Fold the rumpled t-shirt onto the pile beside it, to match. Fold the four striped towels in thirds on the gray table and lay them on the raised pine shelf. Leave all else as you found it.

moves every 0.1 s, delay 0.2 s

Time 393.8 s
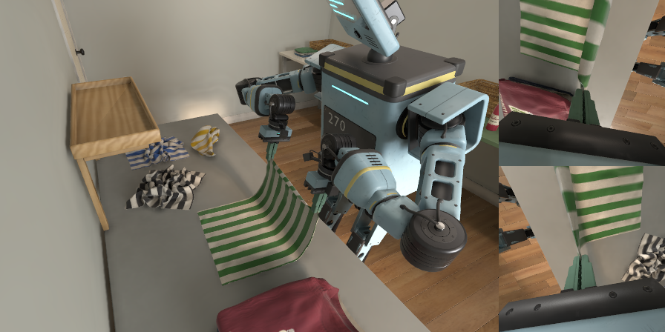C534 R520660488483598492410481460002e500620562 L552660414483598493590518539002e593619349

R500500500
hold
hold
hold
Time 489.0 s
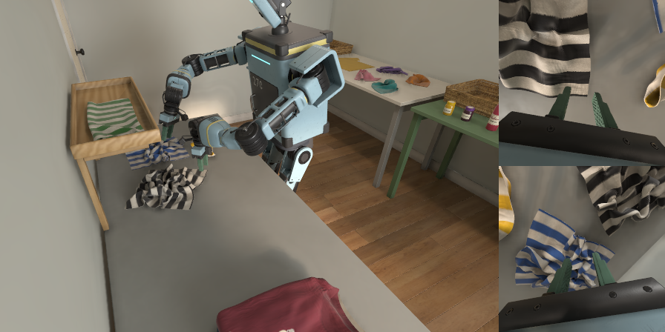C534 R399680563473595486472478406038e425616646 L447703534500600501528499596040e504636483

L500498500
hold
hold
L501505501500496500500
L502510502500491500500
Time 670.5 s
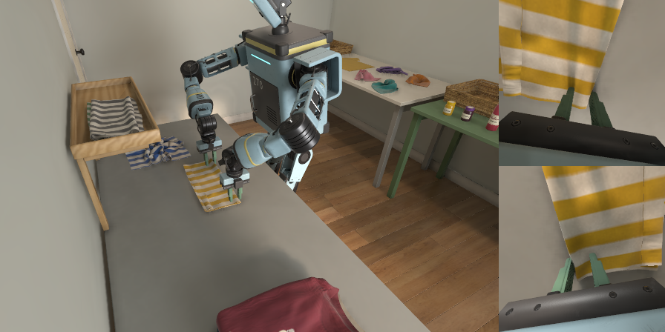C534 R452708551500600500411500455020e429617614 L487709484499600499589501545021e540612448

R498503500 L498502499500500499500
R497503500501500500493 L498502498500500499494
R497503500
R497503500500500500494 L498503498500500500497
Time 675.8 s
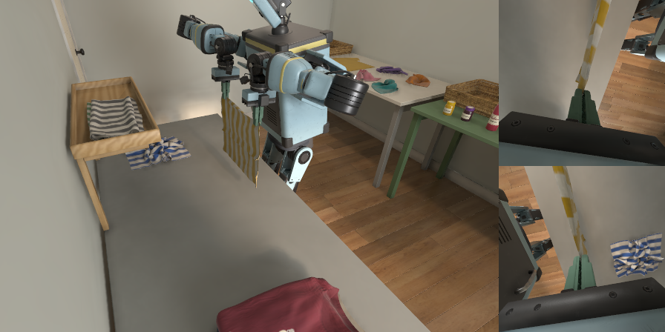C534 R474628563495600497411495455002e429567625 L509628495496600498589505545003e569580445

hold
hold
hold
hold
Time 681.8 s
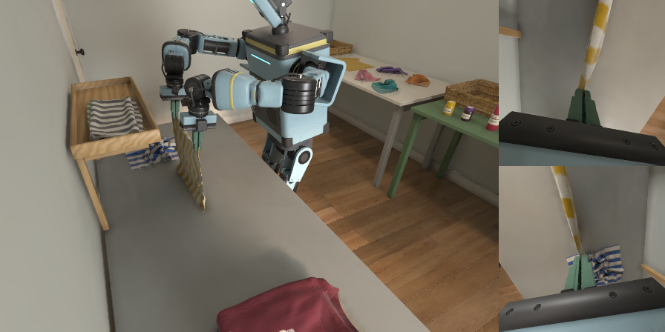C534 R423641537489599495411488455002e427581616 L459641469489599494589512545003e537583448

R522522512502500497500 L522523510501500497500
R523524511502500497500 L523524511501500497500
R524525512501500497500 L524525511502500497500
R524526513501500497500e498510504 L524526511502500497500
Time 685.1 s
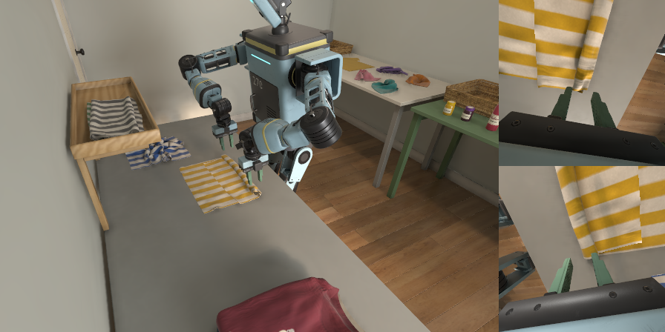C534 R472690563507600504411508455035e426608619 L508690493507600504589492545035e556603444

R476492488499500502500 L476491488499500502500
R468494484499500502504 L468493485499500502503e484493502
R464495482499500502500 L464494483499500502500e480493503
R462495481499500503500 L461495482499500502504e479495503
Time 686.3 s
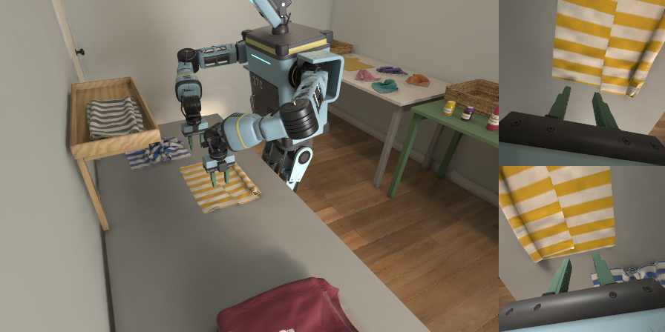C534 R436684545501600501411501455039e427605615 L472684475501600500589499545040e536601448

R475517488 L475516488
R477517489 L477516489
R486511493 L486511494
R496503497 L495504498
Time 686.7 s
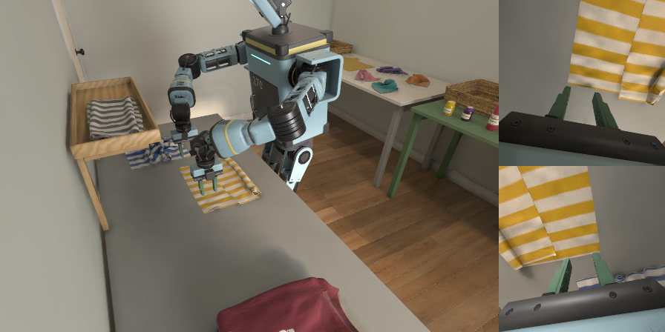C534 R425691539501600501411501455039e429610610 L461691469501600500589499545040e527605452

hold
hold
R494510501 L501511498
R489520501e504509495 L501521496e497508503
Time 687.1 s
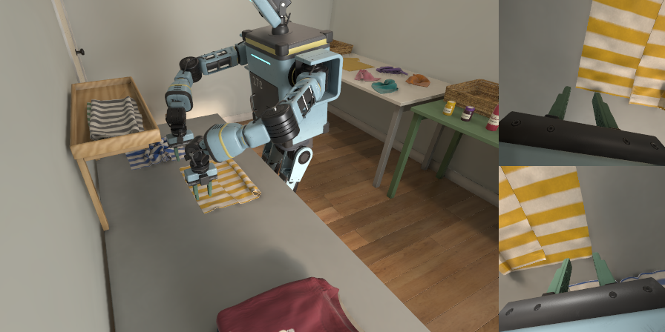C534 R423692538500600500411500455039e430611609 L458692468500600500589500545040e526606452

R490524500 L501525496e496510504
R493520499 L500521497e496509504
R497520500 L501520498
R499519500 L501520500
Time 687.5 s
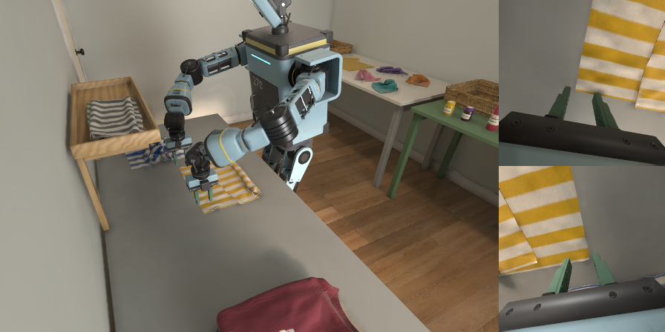C534 R419700538500600501411500455039e432616607 L458700466500600500589500545040e525610454

R500517500 L499518500
R501515500 L500515500
R501510500 L500509500
hold
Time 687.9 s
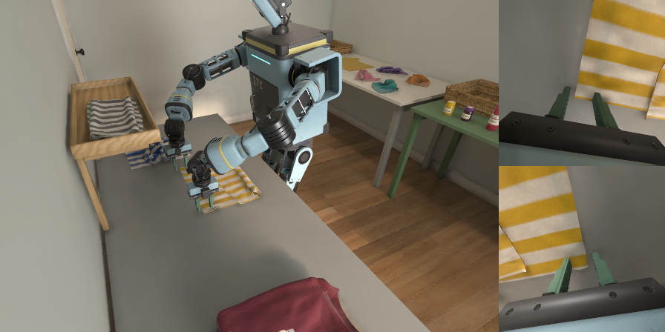C534 R419708538500600501411500455039e434621605 L459709466500600500589500545040e523615456

hold
hold
R501503501500500500496 L501503500500500500495
R502503501499500500490 L502502501500500501489
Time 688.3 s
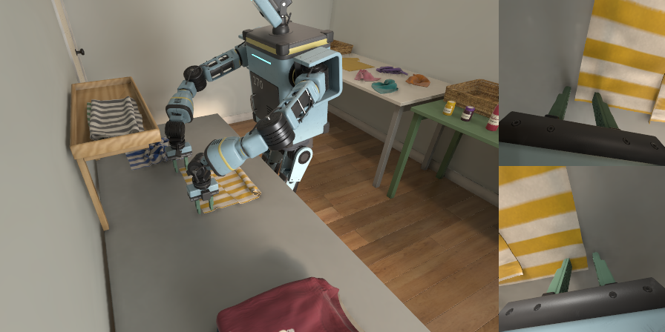C534 R419708538500600501411500455039e435621605 L459709466500600500589500545040e523615456

hold
R500502500500500501490 L501502500500500501490
R501502501500500501490 L502502500500500500490
R501503501500500501497 L502502500500500500497
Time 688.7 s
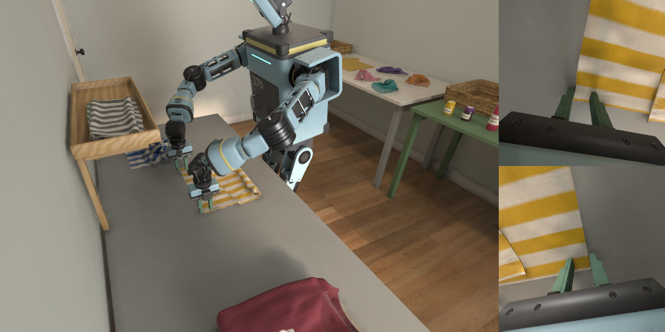C534 R420708539501600500411501455022e434621606 L459709467500600500589500545023e524615455

R502503501
R502503502500500500490 L503502500500500500493
R502503502500500500490 L503502500
R502503502 L502502500500500500497
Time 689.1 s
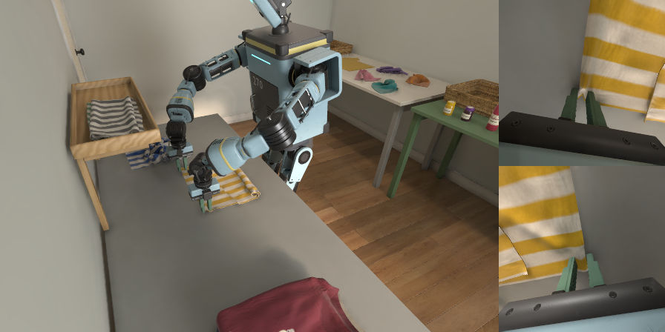C534 R420708539500600500411500455019e434620606 L460709467500600500589500545011e524614455

R502503502 L503502501
R501503501500501500497 L502502500500500500504
hold
R500503501500500500505
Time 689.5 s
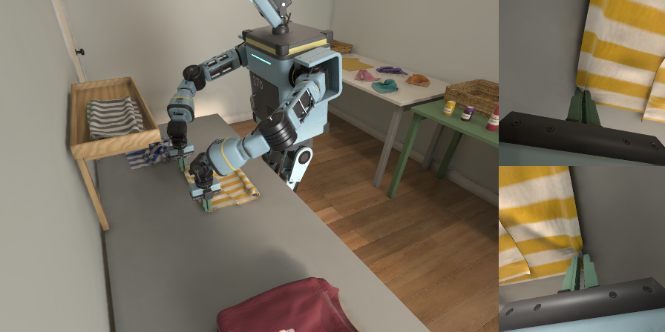C534 R421708539500600500411500455003e433620607 L461709467500600500589500545004e525614455

R500503501500500500495 L501502499500500500495
hold
L502503500
hold
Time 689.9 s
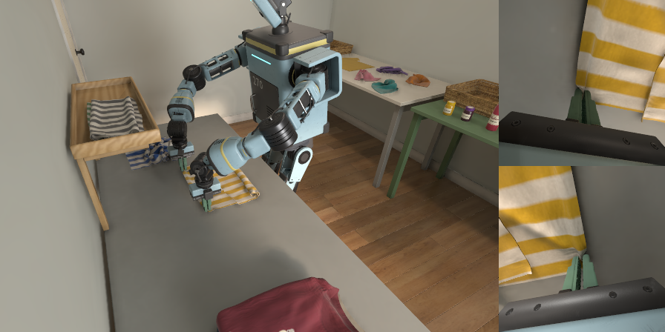C534 R421708539500600500411500455002e433620607 L461709467500600500589500545002e525614455

hold
hold
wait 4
R502495503 L501494499499500500500
R504486503500499501500 L501485500
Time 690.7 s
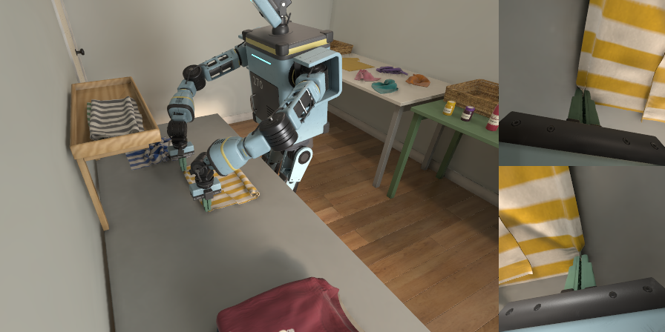C534 R421708539500600500411500455002e433620607 L461709468499600500589500545002e525614455

R504478503 L500476500499499501500
R504475503499500501500e493481507 L501474500499499501500e506483494
R505474503499500501500 L502473500e506482494
R504471502500500502500 L502470500499500501500
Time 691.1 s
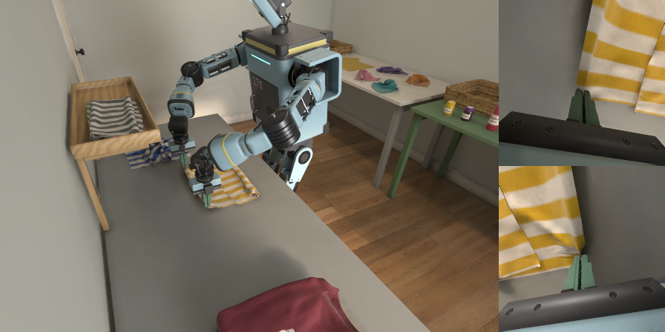C534 R423700540498600499411498455002e430615610 L461700468498600499589502545002e527609452

R504468502500500502500 L502467500499500502500
R503462502499500503500 L502462500498500503500
R503458503498500504500 L503458501498500503500
R503455503498500504500e495470510 L504455501498500504500e515477494
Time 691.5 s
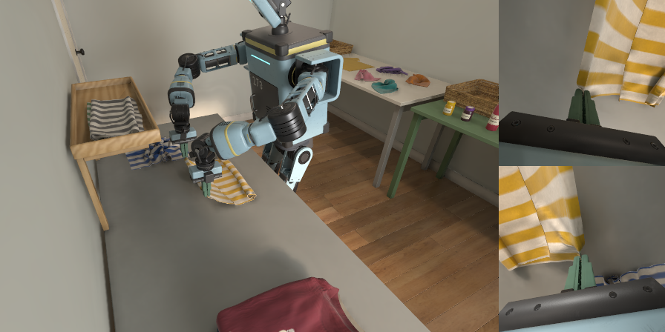C534 R425686541494600497411494455002e427605614 L462686468495600497589506545002e532602449

R502453502498500504500e497468509 L504452501498500504500
R502451501498500504500e498469508 L504451501498500504500
R501452501499500504500e499472508 L503452501498500503500
R500452501499500504500e501473507 L502453500498500503500
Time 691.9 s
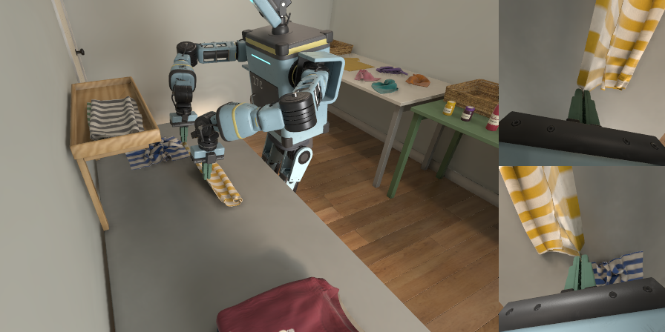C534 R426665541488599494412486455002e425592619 L463665469488599494588513545002e539592447

R499453500499500504500e502473506 L500453499498500503500
R498455500499500503500e503475505 L499454498498500503500
R497456500499500503500e503477505 L498455499498500503500
R496453499498500503500e505475505 L497453498498500503500
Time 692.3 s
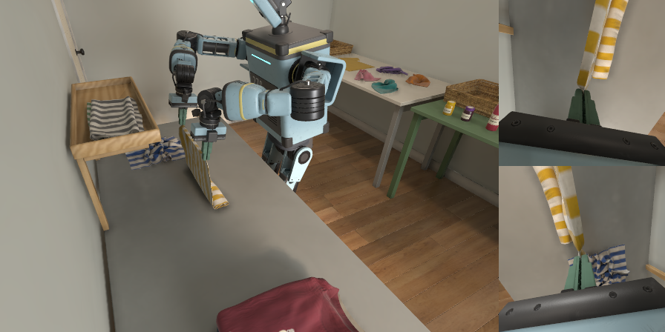C534 R426645542483598492413481455002e426581621 L464645469484598491588519544002e544584446

R496456499499500503500 L497455498498500503500
R496457499499501504500 L496456498498500503500
R496460498499500504500 L496460497498500503500
R495462498499500503500 L496462497498500503500
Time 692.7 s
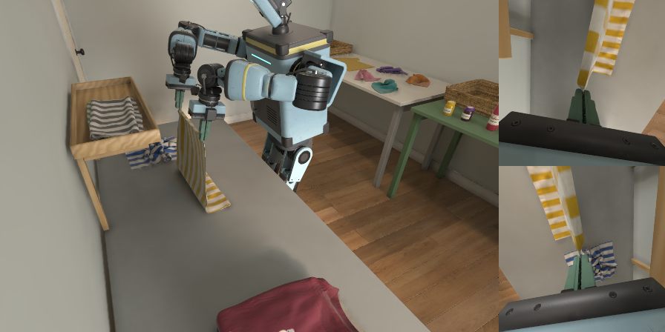C534 R425625541478597489414476456002e428571623 L462625469478597489587524544002e545577447

R495465498499500503500 L495465497498499503500
R494467498499500503500e506483500 L495467497
R493469497499500503500e507484499 L494468497499500502500e497486505
R492471497499501503500e506486498 L493470496498500503500e498486506
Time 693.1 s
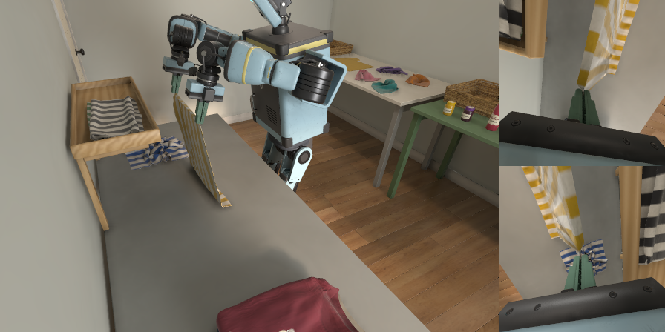C534 R423610540474596487415471456002e431564623 L461610468475596487585529544002e545572449

R492470496499500503500e507487497 L491470495498500503500
R491474496499500502500e506490496 L491474495499500502500
R489475495499500503500 L489474495499500502500
R488476495499500503500 L489476494498500503500
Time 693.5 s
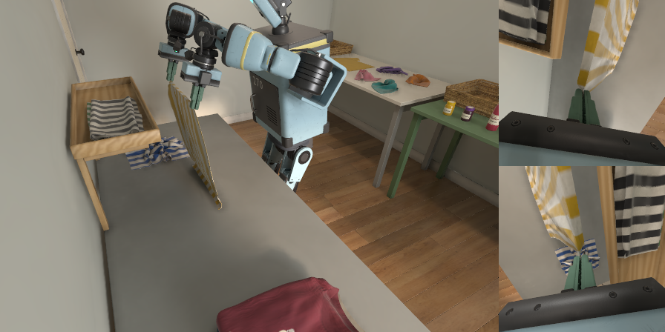C534 R421597539471595485416468457002e433559622 L458597466471595485584532543002e543567451

R488479494499500503500 L488479494498500503500
R488482494499500503500 L489481494
R492489496499501502500 L493488496499500501500
hold
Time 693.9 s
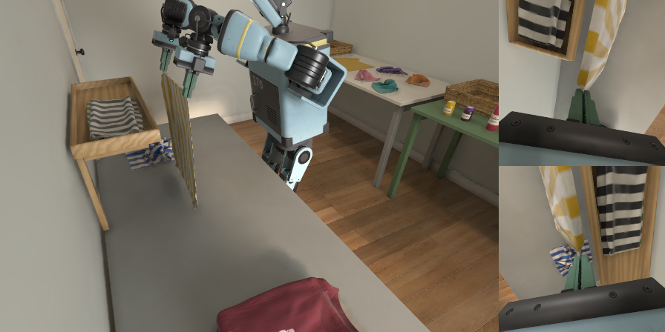C534 R416588537467593484417464457002e436556620 L453588464468593484583536542002e540563453

R499500500
hold
hold
hold
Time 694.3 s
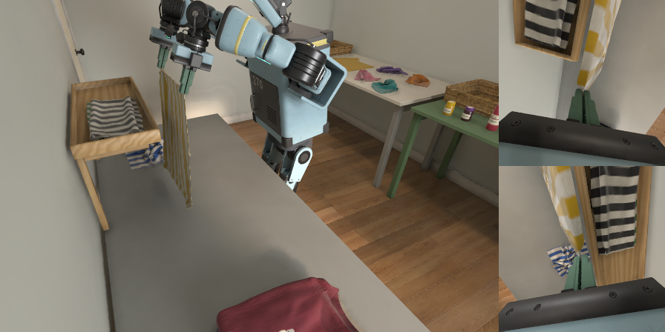C534 R415587536467593484417463458002e436555619 L453587464467593483583537542002e539563454

hold
hold
hold
hold
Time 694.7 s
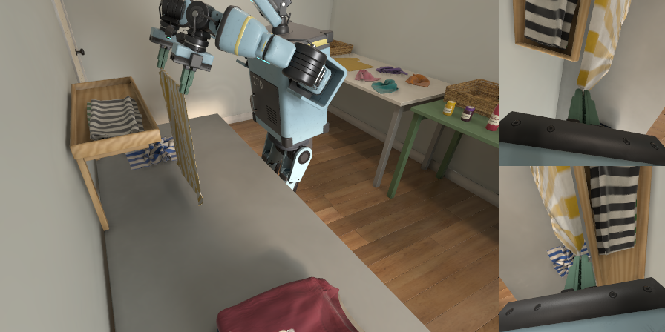C534 R415587536467593484417463458002e436555619 L453587463467593483583537542002e539563454

hold
hold
hold
hold
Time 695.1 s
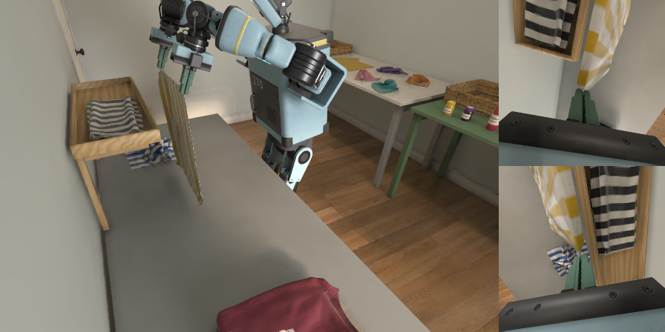C534 R415587536467593484417463458002e436555619 L453587463467593483583537542002e539563454

hold
hold
hold
hold
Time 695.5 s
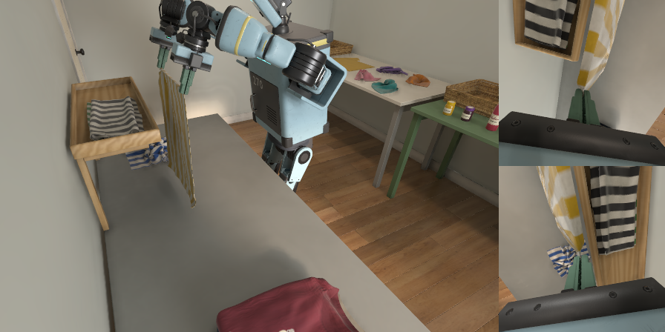C534 R415587536467593484417463458002e436555619 L453587463467593483583537542002e539563454

hold
hold
hold
hold
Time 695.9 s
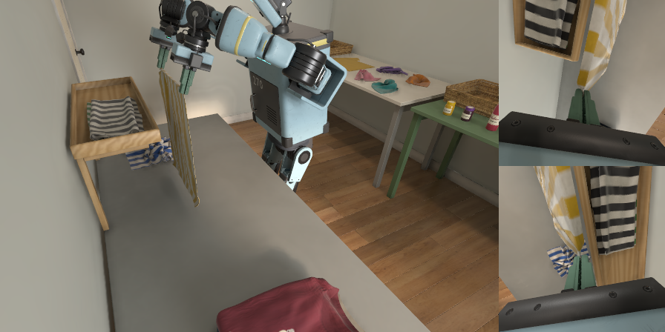C534 R415587536467593484417463458002e436555619 L453587463467593483583537542002e539563454

hold
hold
hold
hold
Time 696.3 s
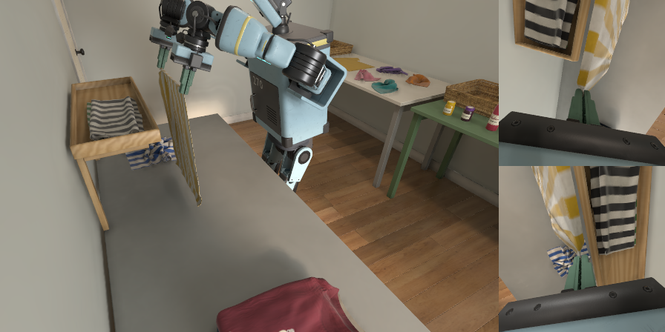C534 R415587536467593484417463458002e436555619 L453587463467593483583537542002e539563454

hold
hold
hold
hold
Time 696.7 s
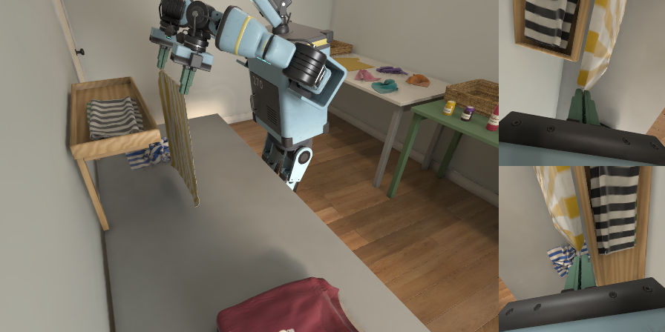C534 R415587536467593484417463458002e436555619 L453587463467593483583537542002e539563454

hold
hold
hold
hold
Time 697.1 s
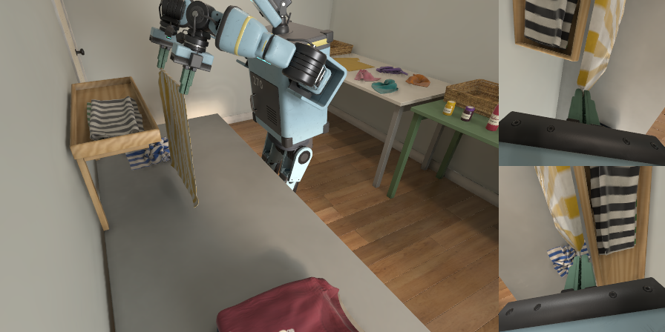C534 R415587536467593484417463458002e436555619 L453587463467593483583537542002e539563454

hold
hold
hold
hold
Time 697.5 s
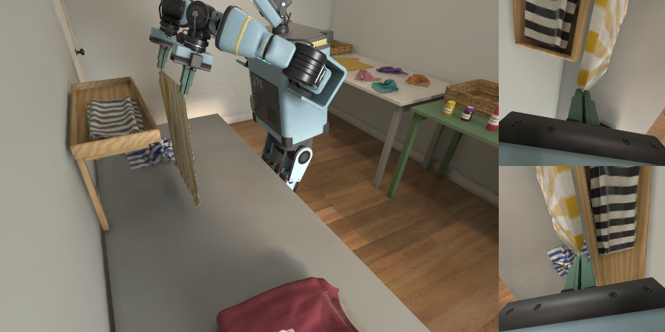C534 R415587536467593484417463458002e436555619 L453587463467593483583537542002e539563454

R496507498 L496507498
R493513496501500499500 L492513496500500499500
R493517496501499498500 L493517496501500498500
R496516498501499498500 L496516498
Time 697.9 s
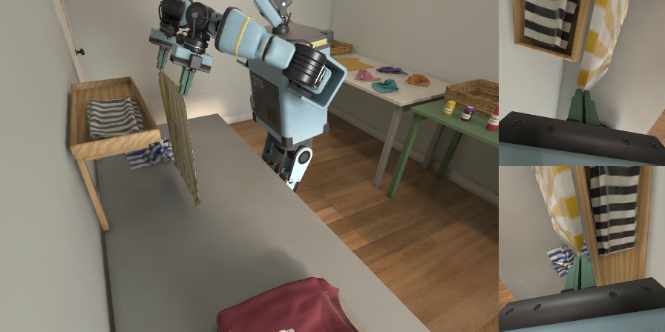C534 R414589535468593484417464458002e436557618 L451589463468593483583536542002e538564454

R502514501501500498500 L502514501501500498500
R507513504501501497500 L507513504501500497500
R510513506501500497500e497502505 L511513505502500497500
R512514507502500497500e497501506 L513514506502500497500e508503496
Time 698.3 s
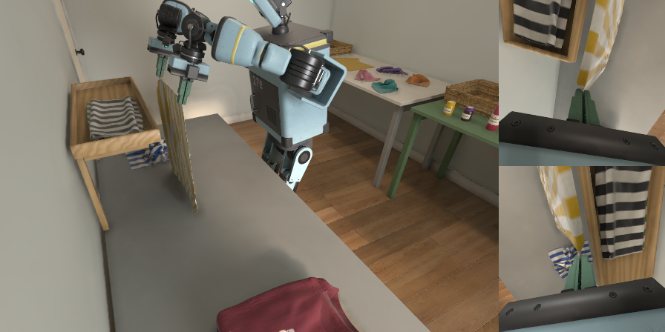C534 R414596535471595485416468457002e434560618 L451596463471595485584533543002e538566453

R515516507502500496500e497503506 L515516507502500496500
R517517508502500496500 L517517507502500496500
R518519510502500496500 L518519508502500496500
R519522510502500496500 L519521509502500496500
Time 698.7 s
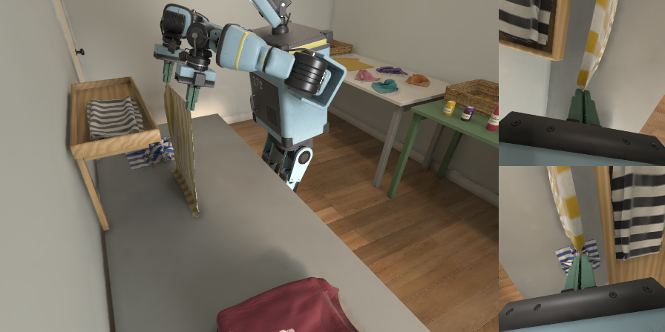C534 R420602538476596488414473456002e433561621 L457602466476596488586527543002e542568451

R519521510502500496500 L520521509502500496500
R520521511502500496500 L521522510502500495500
R521522511503500496500 L522522510502500495500
R522522511503500496500 L522522510501500496500
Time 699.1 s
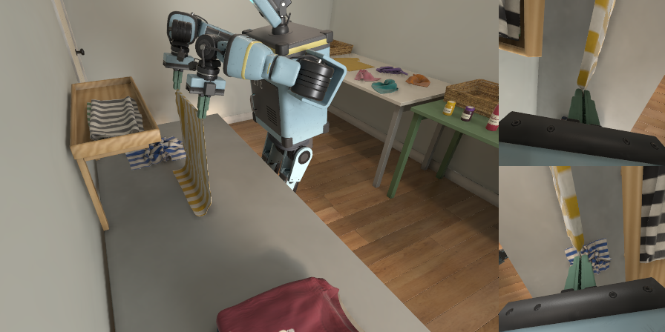C534 R429612543481598490413479456002e430565624 L466612470481598491587521544002e546572448

R522522511502500496500 L522523510502500496500
R522523512502500496500e496507506 L523524510502500496500
R522524512502500496500e497506504 L523524511502499496500e512506497
R522523512502500496500 L523523511502500495500
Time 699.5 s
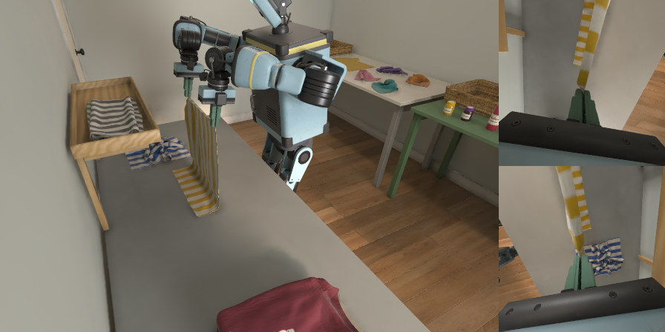C534 R438622547487599493412485455002e428569625 L475622475487599494588515545002e551577446

R522522511502500496500 L522522510502500496500
R521523511502500495500 L521523509502500496500
R520522511502500496500 L521522509501500496500
R519521511502500497500 L521521509501500496500
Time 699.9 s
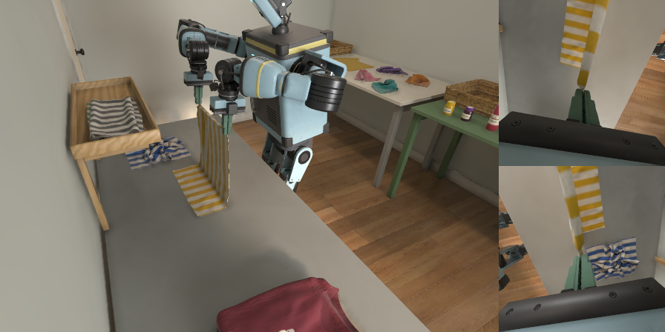C534 R447631552493600496411492455002e427573627 L484632480492600496589509545002e556580445

R519520510502500498500 L520521509501500497500
R519520510502500497500 L520520509501500498500
R519520510e498507499 L520520508501500497500
R519520510501500497500e499506498 L519520508501500497500
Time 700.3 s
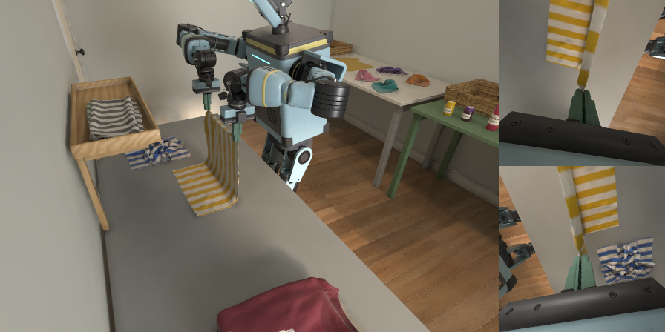C534 R456640556497600498411496455002e426577626 L493640484496600498589504545002e559584444

R519520510501500497500 L519520509501500497500
R518520510502500497500 L519519508501500497500
R518519510502500498500 L519519508501500497500
R518519509502500498500 L518519508501500497500
